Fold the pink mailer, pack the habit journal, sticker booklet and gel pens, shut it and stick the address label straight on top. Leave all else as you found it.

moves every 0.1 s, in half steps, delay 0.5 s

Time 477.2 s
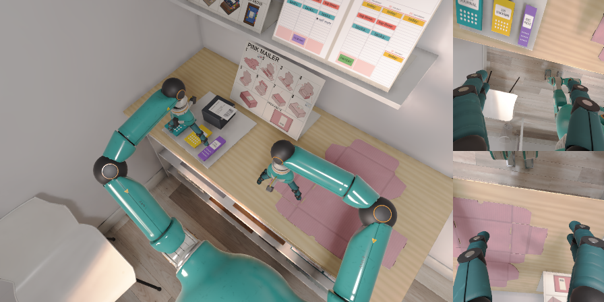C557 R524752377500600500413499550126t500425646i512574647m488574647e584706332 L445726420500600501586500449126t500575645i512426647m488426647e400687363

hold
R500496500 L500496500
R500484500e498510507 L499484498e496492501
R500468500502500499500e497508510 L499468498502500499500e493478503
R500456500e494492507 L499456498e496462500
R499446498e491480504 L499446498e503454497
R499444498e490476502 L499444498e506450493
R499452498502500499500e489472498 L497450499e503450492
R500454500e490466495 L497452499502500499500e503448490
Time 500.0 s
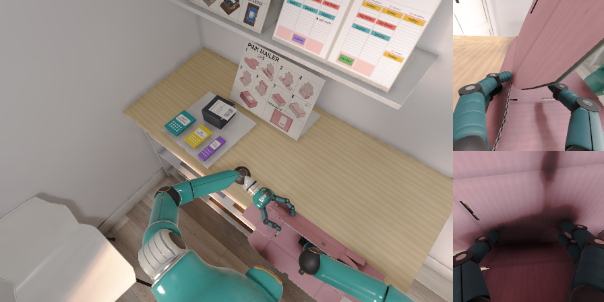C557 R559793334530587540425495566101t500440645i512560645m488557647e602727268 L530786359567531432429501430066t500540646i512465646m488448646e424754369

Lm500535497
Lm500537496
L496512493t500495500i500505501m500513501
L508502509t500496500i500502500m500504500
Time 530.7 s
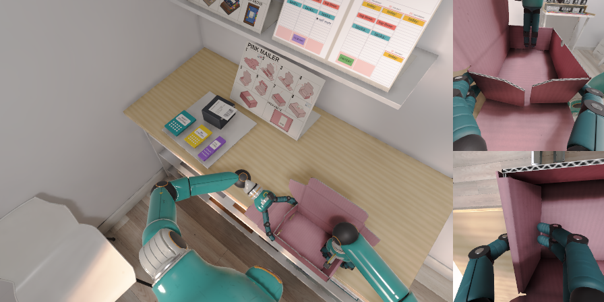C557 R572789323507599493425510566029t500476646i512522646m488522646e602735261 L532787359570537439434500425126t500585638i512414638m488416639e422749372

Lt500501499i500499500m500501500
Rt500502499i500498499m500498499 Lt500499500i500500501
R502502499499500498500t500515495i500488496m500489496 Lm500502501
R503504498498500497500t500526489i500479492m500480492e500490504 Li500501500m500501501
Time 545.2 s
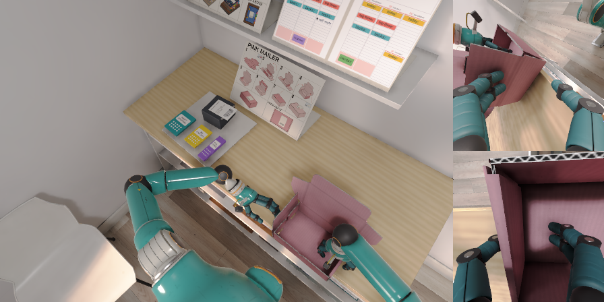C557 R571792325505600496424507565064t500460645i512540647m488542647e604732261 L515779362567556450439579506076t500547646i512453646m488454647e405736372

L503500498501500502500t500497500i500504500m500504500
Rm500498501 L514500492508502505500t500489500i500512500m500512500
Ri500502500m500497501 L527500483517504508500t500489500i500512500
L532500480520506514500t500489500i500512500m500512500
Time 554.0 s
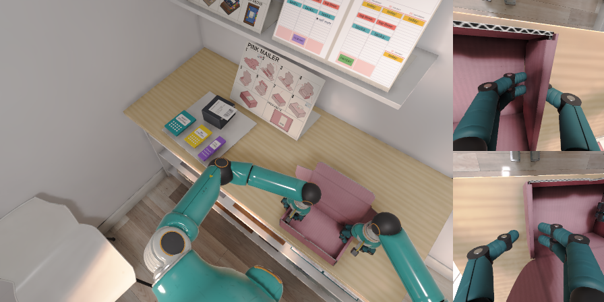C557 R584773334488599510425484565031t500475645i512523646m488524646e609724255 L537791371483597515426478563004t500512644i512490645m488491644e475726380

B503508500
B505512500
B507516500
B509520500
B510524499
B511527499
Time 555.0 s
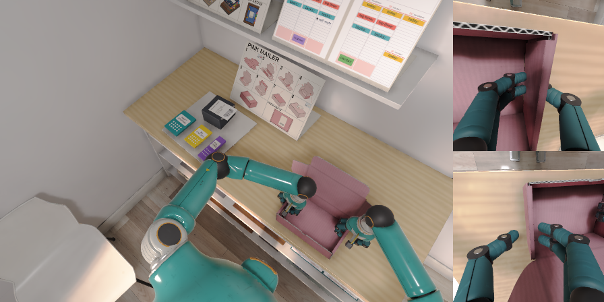C557 R580773340488599510425484565031t500475645i512523646m488524646e605724262 L534791377483597515426478563004t500512644i512490645m488491644e472726387

B516537499
Lt500482490i500508497 B516538500
B516538500
B516538500
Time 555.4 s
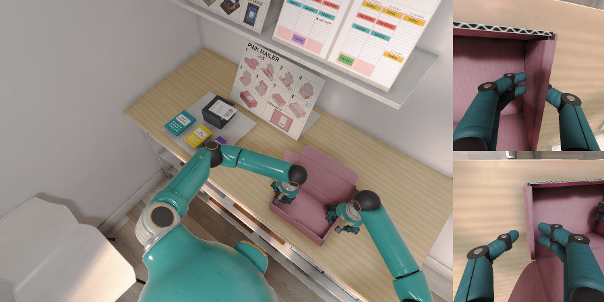C557 R574773353488599510425484565031t500475645i512523646m488524646e599724274 L528791390483597515426478563004t500512644i512490645m488491644e466726399

B516538499
B515537499
B514535500
B513533500
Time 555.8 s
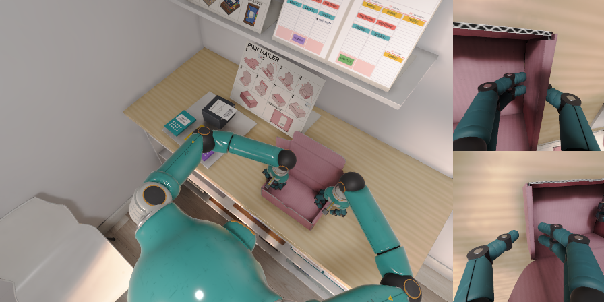C557 R567773368488599510425484565031t500475645i512523646m488524646e591724290 L520791405483597515426478563004t500512644i512490645m488491644e458726415

B513530500
B512527499
B510524500
B509521500
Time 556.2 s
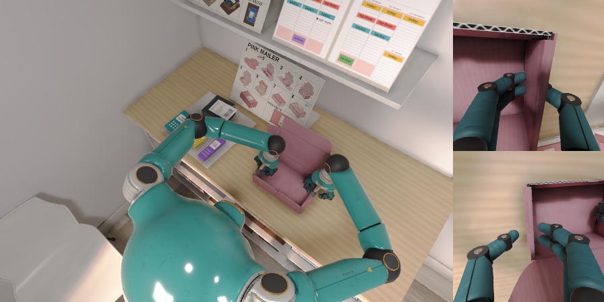C557 R559773384488599510426484565031t500475645i512523646m488524646e583724305 L513791421483597515426478563004t500512644i512490646m488490644e451726431

B507518500
B506514499
B504509500
B502505500
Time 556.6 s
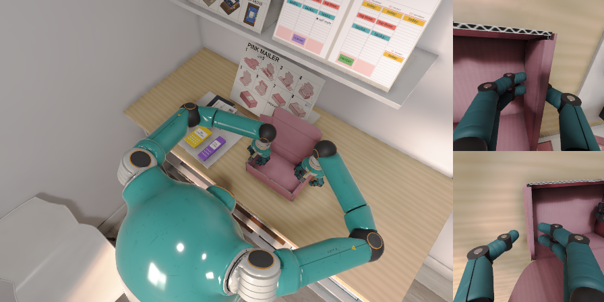C557 R552773397488599510426484565031t500475645i512523646m488524646e577724318 L506791434483598515426478563004t500512644i512490646m488490644e444726444

L499504498
hold
hold
hold
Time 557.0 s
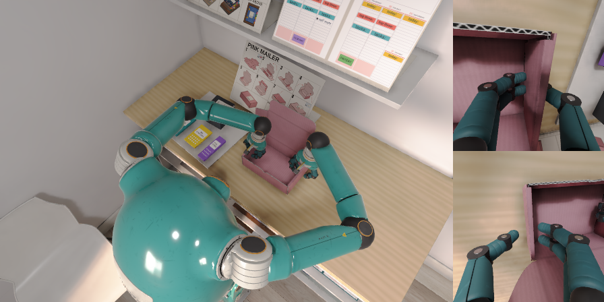C557 R549773405488599510426484565031t500475645i512523646m488524646e573724326 L502791442483598515426478563004t500512644i512490646m488490644e441726452

L500500500500500500500
hold
hold
hold
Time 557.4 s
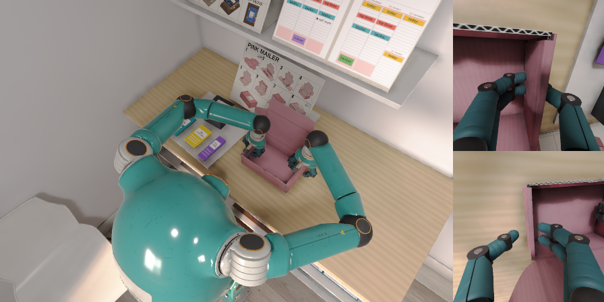C557 R548773406488599510426484565031t500475645i512523646m488524646e572724327 L502791443483597515426478563004t500512644i512490646m488491644e440726453

Lt500487494i500506498m500508497
Lt500497499i500501500m500502500
Lt500501500i500499500m500499500
Lt500502500i500498500m500498500
Lt500503500i500496500m500497500
Lt500505500i500493500m500494501
Lt500510500i500490500m500488501
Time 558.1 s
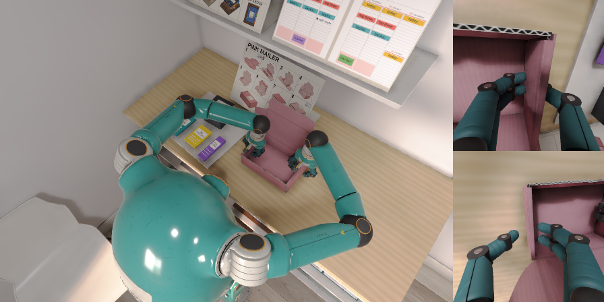C557 R548773406488599510426484565031t500475645i512523646m488524646e573724327 L502791443484598515426478563005t500512644i512489646m488490644e440726453

Li500491500m500489501
Lt500506501m500493501
hold
L500498500499500498500
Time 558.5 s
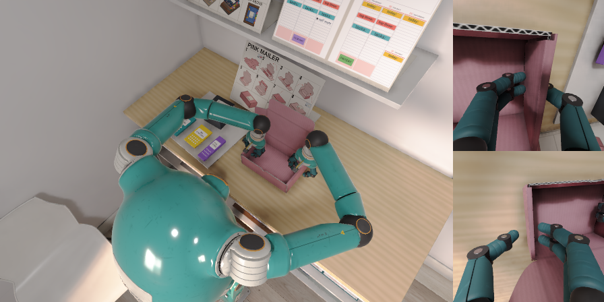C557 R548773406488599510426484565031t500475645i512523646m488524646e573724327 L502791443483597515426478563010t500515644i512487646m488488645e440726453

L499494503497500495500
L499486506492500491500
L496474509485500483500
L496464512479500478500
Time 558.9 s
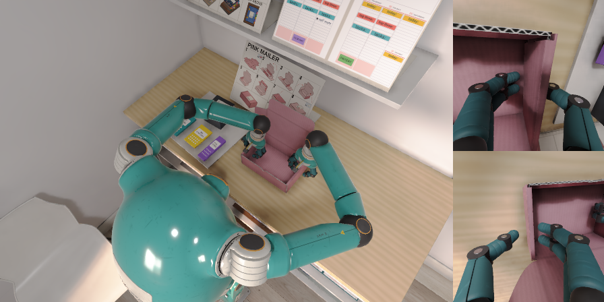C557 R548773406488599510426484565031t500475645i512523646m488524646e572724327 L502791443483597515426478563029t500524645i512477646m488477646e440726453

L494462513477500474500
L496458512478500476500
R501498502500498500500 L496448509483500480500
R506498499 L495446508488500484500
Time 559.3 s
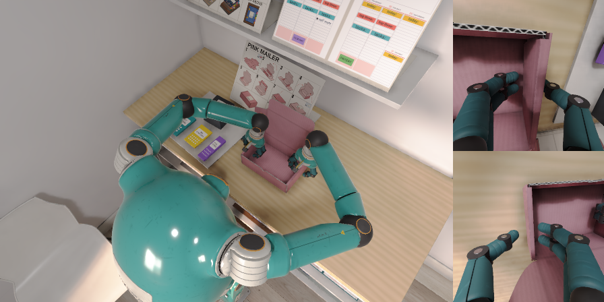C557 R548773406488599510426484565031t500475645i512523646m488524646e572724327 L502789444487598512425482564031t500525646i512476646m488476646e437725454

R513500490503498501500 L487462510491498489500
R518502484 L481484514494500494500
R513500490501500502500 L487496510496500498500
R503500498
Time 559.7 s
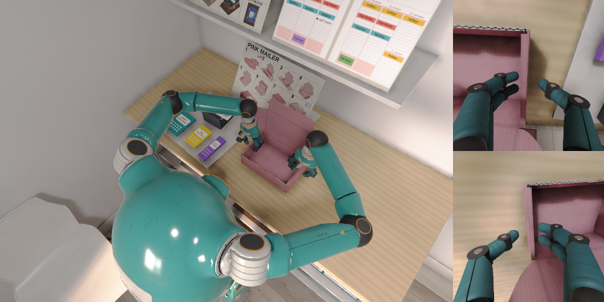C557 R548773406488599510426484565031t500475645i512523646m488524646e572724327 L501781446504600496424506565031t500525646i512476646m488476646e425723458

Li500500501
hold
R500504500 L500504500
R501516502 L498514501
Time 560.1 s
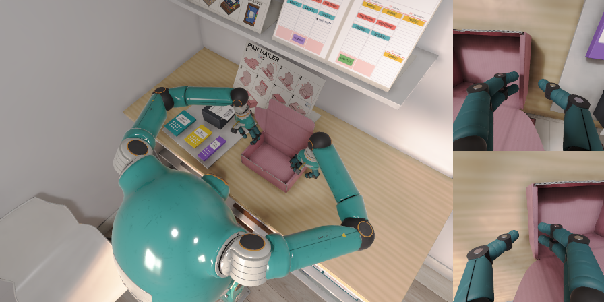C557 R550773404488599511425483564031t500475645i512523646m488524646e573724324 L499773448513599489425517564031t500525646i512476646m488476646e417721460

R501524502 L498524504
R500522500 L499522503
R500514500 L500516500
R500516500i500501501 L498520501
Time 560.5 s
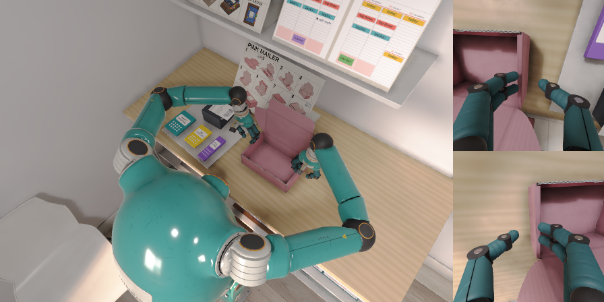C557 R551773404487599511425483564031t500475645i512523646m488524646e573724324 L499773448513598488425518564032t500525646i512476647m488476646e416721460

R500520500m500501501 L498524501m500499501
R502520499 Li500499501
Ri500502502
Rm500502502
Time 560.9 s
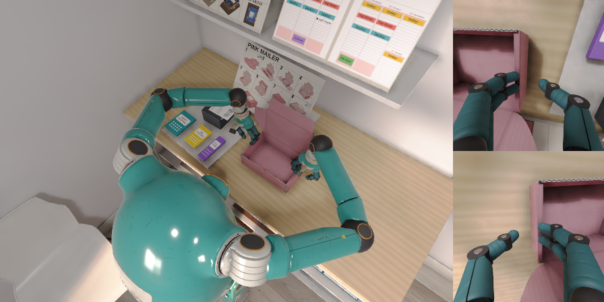C557 R551777404487599511425483564031t500475645i512523646m488523646e573725324 L498776448514598488425518564031t500525646i512476646m488476646e416722460

R503516498i500503502 L498516501
R503508498 L498508501
R502494499i500503502m500502502 L498496501i500499502m500499502
R500476500 L498476501
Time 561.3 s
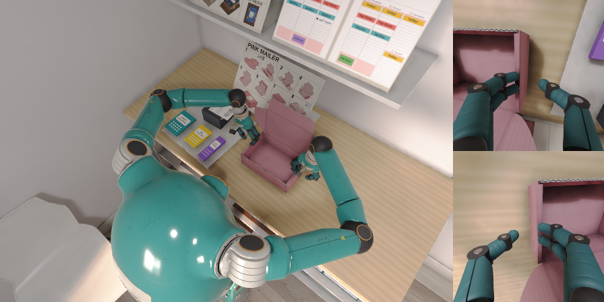C557 R551777404486598513425481563030t500475645i512523645m488523645e573726324 L499776448515598488425519564031t500525646i512476646m488476646e416723460

R498464501i500501501 L500464500
R500472500i500499499m500499499 L500472500i500501500m500501500
Ri500498499 Li500501499m500501499
hold
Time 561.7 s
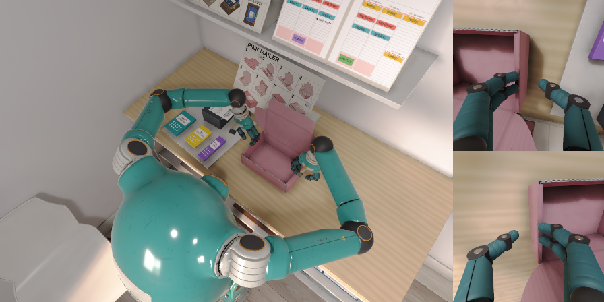C557 R551777404486598512425481564031t500475645i512524646m488524646e573726323 L499776448515598488425519564032t500525646i512476646m488476646e416723460

hold
R499478498506488494500t500494500i500505500m500506500 L459494502501502502500t500505500i500495500m500495500
R497452499512476485500t500490500i500509500m500509500 L417490502502502503500t500514500i500486500m500486500
R496440500514472482500 L402490509505500504500t500521500i500479500m500479500
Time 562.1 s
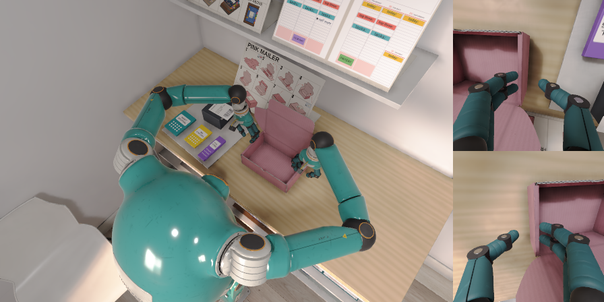C557 R551771404487598511425483564033t500475645i512526647m488525647e574723324 L498771449514598489425518564033t500525646i512475648m488475648e416720461

R496444500514470482500 L405494517503500505500t500525500i500474500m500474500e415468499
R504448500514470482500 L411498532503502505500t500524500i500476500m500476500
R511450503513470483500 L414502544503502505500i500484499m500484499
R519452504513472483500 L415504548503502505500
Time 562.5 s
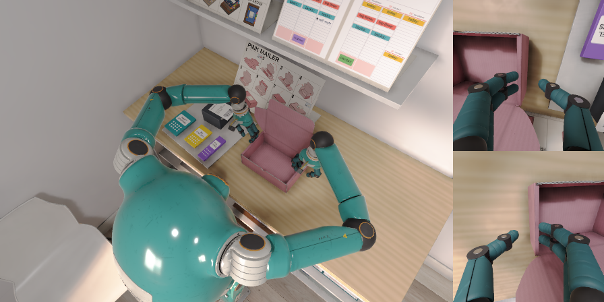C557 R551770404488599512423483561034t500474645i512525647m488525647e574722324 L495771449513599489425517564033t500526646i512475647m488475647e413720461

R526452507514472482500 L413504549503502505500
R530454507514470482500 L415504548
R530458507513470483500 L415504548503502505500
R531460512513472483500 L415504548
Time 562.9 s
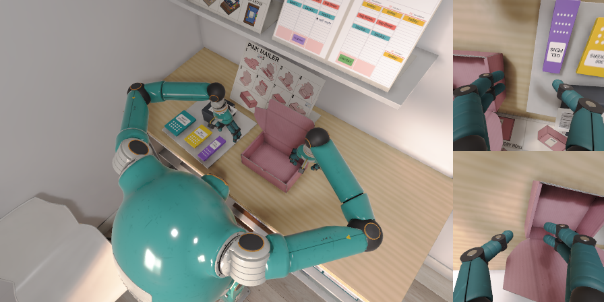C557 R551757404499598522409489541050t500466645i512533647m488533647e576716322 L475769453510599492425513565087t500553646i512449647m488449648e394713461

R529462520514472482500 L415504548503500505500
R526470531514470482500 L413504549503500505500
R525478541514470482500 L415504548503502505500
R526482545514472482500 L419508548505502504500
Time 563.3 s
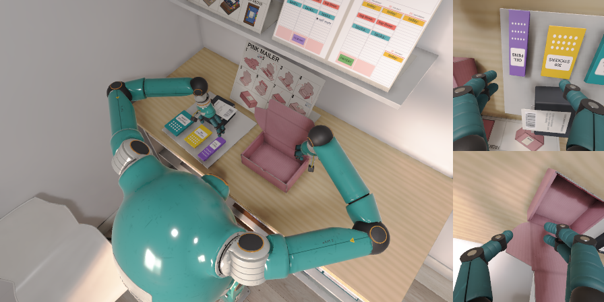C557 R556746406506594532402499519050t500466645i512533647m488533647e577710318 L456769463507600494426509566102t500560646i512441646m488441647e378706457

R522482543513474483500 L424516545505502504500
R514490527508484490500 L430530539503500505500
R505498508502494496500 L440538533502500503500
L465526519
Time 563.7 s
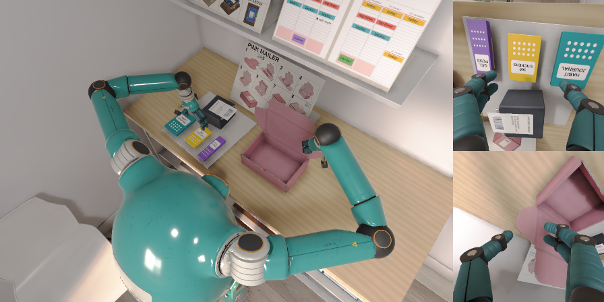C557 R563738410510589544401512498050t500466645i512533647m488533647e578707316 L437770474504600496426505567103t500561646i512441646m488441646e366698451

R500500500 L488510507501500502500
hold
L502500499
hold
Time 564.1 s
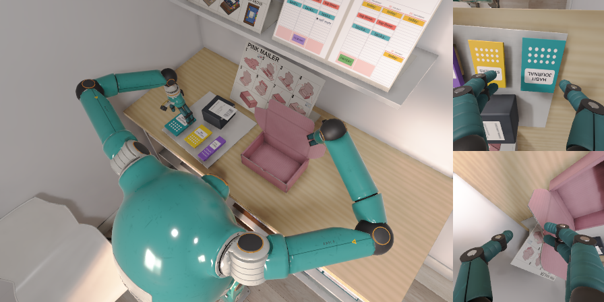C557 R567734418512584553405524482050t500466645i512533647m488533647e578707318 L421773484501600499427501568103t500561646i512441646m488441646e360692446

hold
L502520499500502500500
L502540499500504500500
L502544499
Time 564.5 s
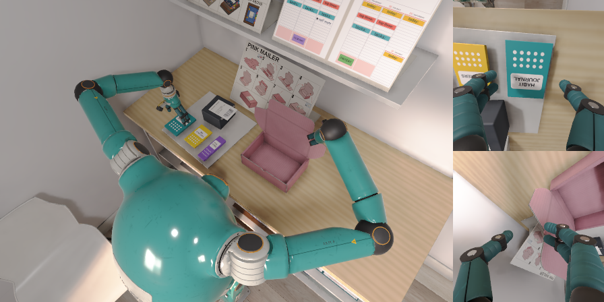C557 R568734419512584553405525482050t500466645i512533647m488533647e578707318 L416777487500600500427500568103t500561646i512441646m488441646e360693446

L502536499e506512506
L499532498
L500524500
L499516498
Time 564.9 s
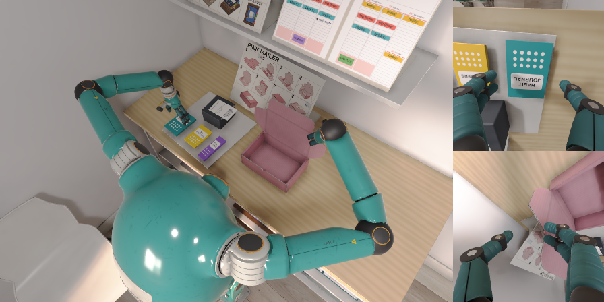C557 R567734419512584553405525482050t500466645i512533647m488533647e578707318 L416778487500600500427500568103t500561646i512441646m488441646e360693446

hold
hold
L500500500
Lt500495499i500505500m500505500
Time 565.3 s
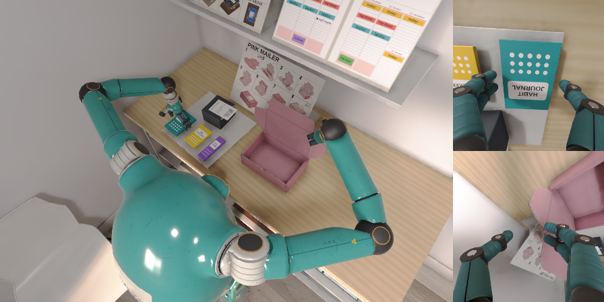C557 R567734419512584553405525482050t500466645i512533647m488533647e578707318 L417786487500600500428500569103t500561646i512441646m488441646e361697448

hold
Lt500495500i500506500m500506500
Li500506500m500506500
Lt500498500i500506500m500506500
Lt500498500i500506500m500506500
Lt500497500i500506500m500506500
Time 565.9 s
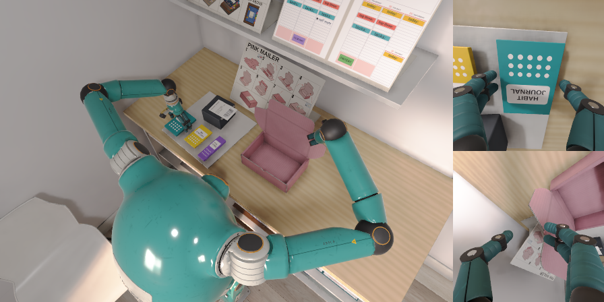C557 R567734419512584553405525482050t500466645i512533647m488533647e578707318 L417789486500600500428500569101t500560646i512442646m488442646e361698448

Lt500499500i500502500m500502500
Lt500493501i500504501m500504501
Lt500488501i500507501m500507501
L500494500i500508500m500508500
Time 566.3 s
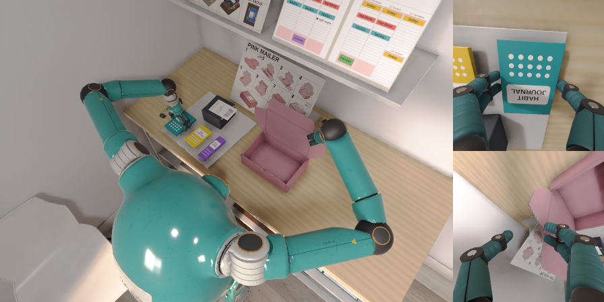C557 R567734419512584553405525482050t500466645i512533647m488533647e578707318 L417789486500600500428500569089t500555646i512449646m488449646e361698448

L500468500t500487500i500511500m500511500
L503438498
L516416488
L534414474
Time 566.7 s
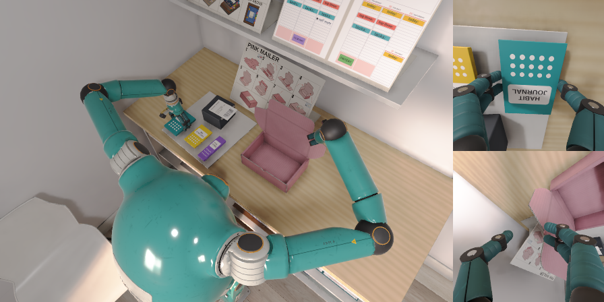C557 R567734419512584553405525482050t500466645i512533647m488533647e578707318 L417789486500600500428500569086t500554646i512451647m488451647e361698448

L552438458
L569466445
L580486439500498500500
L583494437
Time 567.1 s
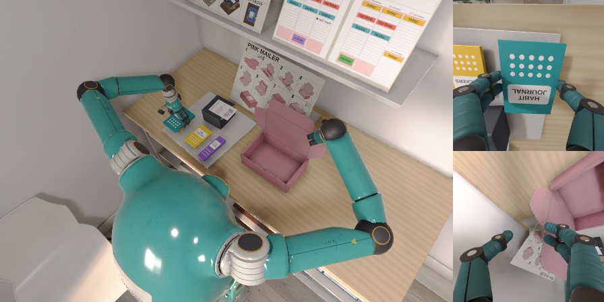C557 R567734419512584553405525482050t500466645i512533647m488533647e578707318 L417780486500600500428500569085t500553646i512451647m488451647e360695447

L585498436
L586498434499498498500
L586498434
L584498434
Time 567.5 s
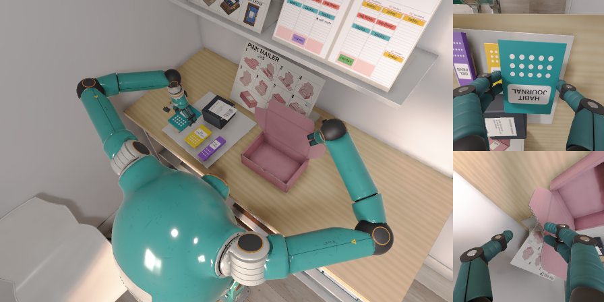C557 R567734419512584553405525482050t500466645i512533647m488533647e578707318 L429768476500600500428500569085t500553646i512451647m488451647e362692447

L584498434e583540528
L584500434498498501500e591536526
L586498437
L587500443499498498500
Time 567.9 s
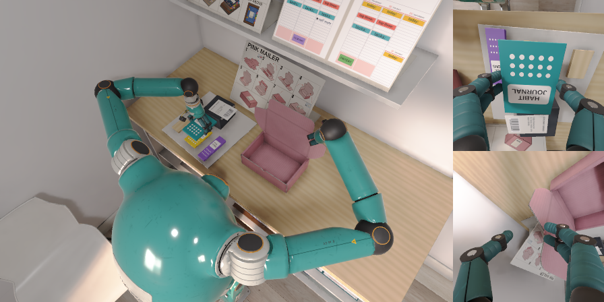C557 R567734419512584553405525482050t500466645i512533647m488533647e578707318 L448768462500600500427500568085t500553646i512451647m488451647e372702454

L596500457
L600502468500498500500
L605502475
L603504476
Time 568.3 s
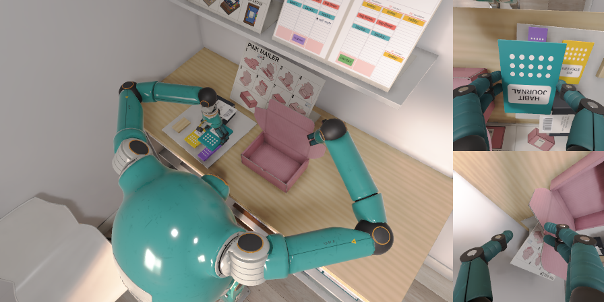C557 R567734419512584553405525482050t500466645i512533647m488533647e578707318 L466768447499600500426500567085t500553646i512451647m488451647e390711460

L598506476499498498500
L595508474
L589514473
L584518472
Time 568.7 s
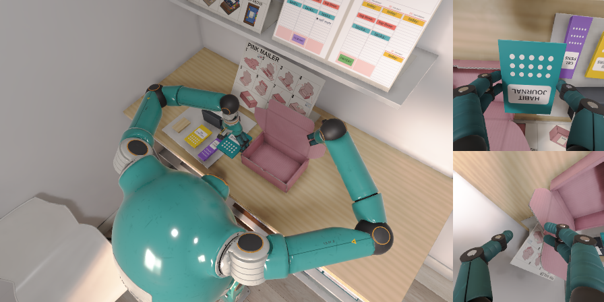C557 R567734419512584553405525482050t500466645i512533647m488533647e578707318 L487768439500600500425500566085t500553646i512451647m488451647e413718461

L581518471502498499500
L576516474
L546510483
L516504495
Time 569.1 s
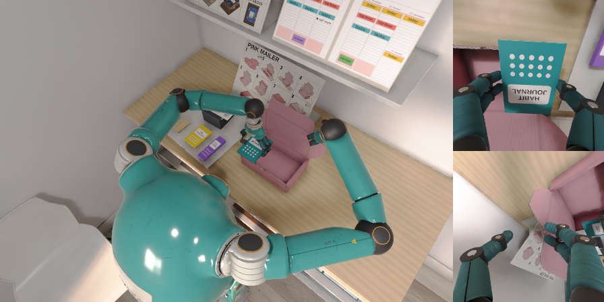C557 R567734419512584553405525482050t500466645i512533647m488533647e578707318 L508769433500600499424500566085t500553646i512451647m488451647e435720456

hold
hold
L500532500
L500566500
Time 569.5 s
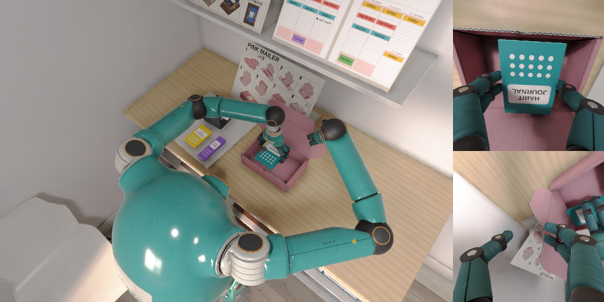C557 R568734419512584553405525482050t500466645i512533647m488533647e578707318 L524773427500600500424500565085t500553646i512451647m488451647e452721448

L500580500
L503568501
L501550502
L500532500
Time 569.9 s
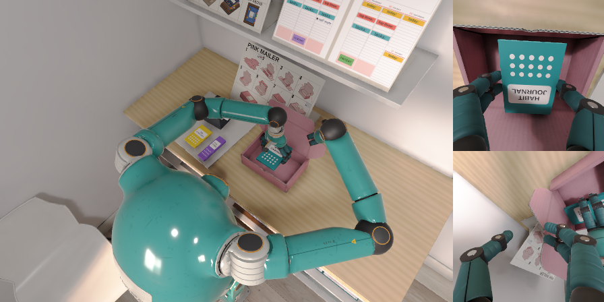C557 R567734419512584553405525482050t500466645i512533647m488533647e578707318 L525774427500600500424500565085t500553646i512451647m488451647e453721447

hold
L499504498
hold
hold
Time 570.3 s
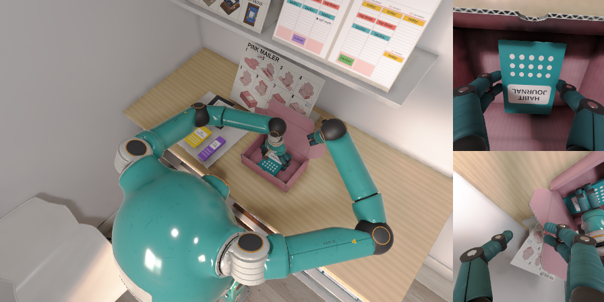C557 R567734419512584553405525482050t500466645i512533647m488533647e578707318 L525790427500600500424500565085t500553646i512451647m488451647e453729444

Lt500491500i500508500m500508500
Lt500497500i500503500m500503500
Lt500501500i500499500m500499500
Lt500502500i500498500m500498500
Lt500503500i500496500m500496500
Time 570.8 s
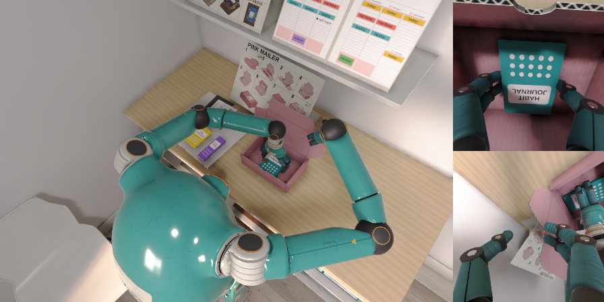C557 R568734419512584553405525482050t500466645i512533647m488533647e578707318 L525793427500600500424500565085t500554646i512451647m488451647e453731444

Lt500504500i500495500m500495500
Lt500505500i500493500m500493500
Lt500502500
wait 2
L500494500
L501468502e503478508
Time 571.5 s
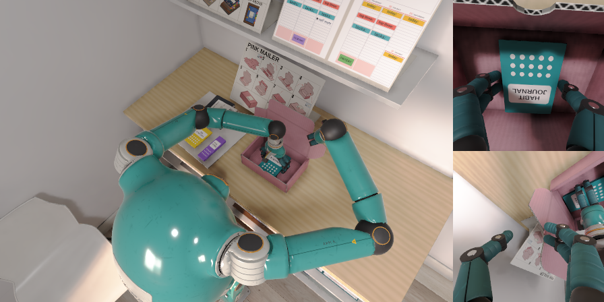C557 R567734419512584553405525482050t500466645i512533647m488533647e578707318 L525792427500600500424500565094t500558646i512447647m488447647e452731444

L497438502
L479420501
L458420505
L437434523500502500500
L419454541
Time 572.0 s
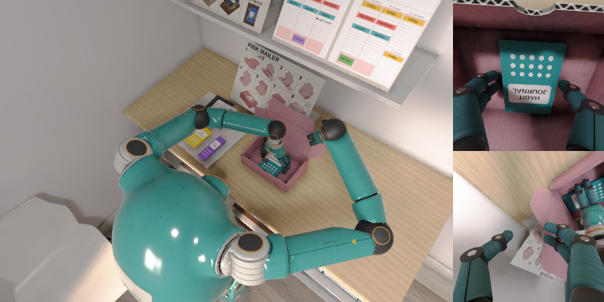C557 R567734419512584553405525482050t500466645i512533647m488533647e578707318 L525792427500600500424500565099t500559646i512443647m488443647e453731444

L409476550498502501500
L405488552
L405494552499502503500
L405494552e399480523
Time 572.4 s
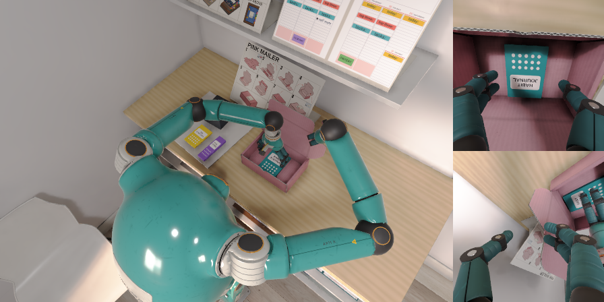C557 R568734419512584553405525482050t500466645i512533647m488533647e578707318 L521777428501600500424500565100t500559646i512443647m488443647e449723449

L404496550500502500500
L403498549500502500500
L401502545
L399502542
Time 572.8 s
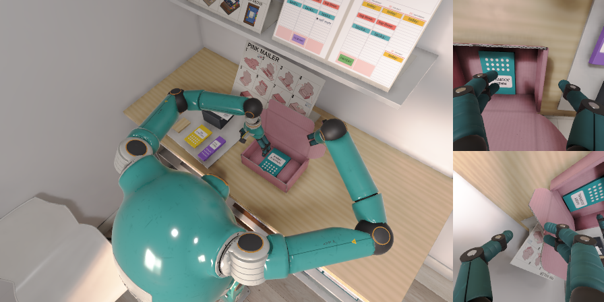C557 R567734419512584553405525482050t500466645i512533647m488533647e578707318 L502770438501600500425501566100t500559646i512443647m488443647e430720458

L398504537500502500500
L397506536
L402510535499502503500
L408518538
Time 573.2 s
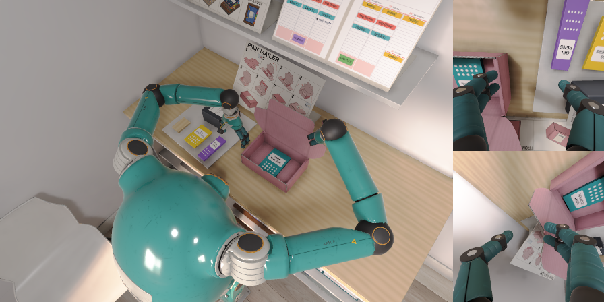C557 R567734419512584553405525482050t500466645i512533647m488533647e578707318 L481769448501600500426500567100t500559646i512443647m488443647e408716462

L420532538500502500500
R500500500 L435542536
L462530522
hold
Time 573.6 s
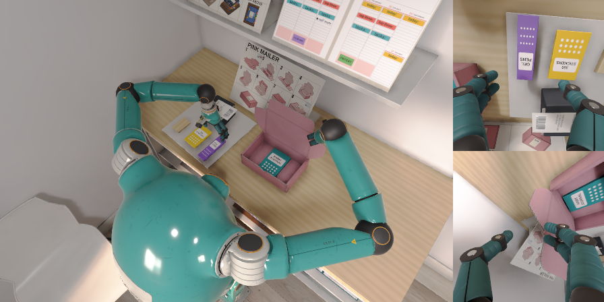C557 R567734419512584553405525482050t500466645i512533647m488533647e578707318 L459770457501600500427501568100t500559646i512443647m488443647e384710459

hold
hold
L500500500
hold
